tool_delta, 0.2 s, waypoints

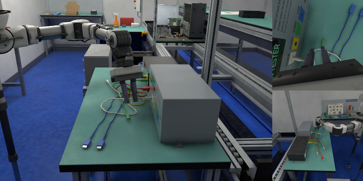R -13 363 820, 19 92 -35, -88 0 -47, 23. Base. Camera 428, 1 37 93, 100 -2 0

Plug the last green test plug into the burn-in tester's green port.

R501509505493500516500 B500500500
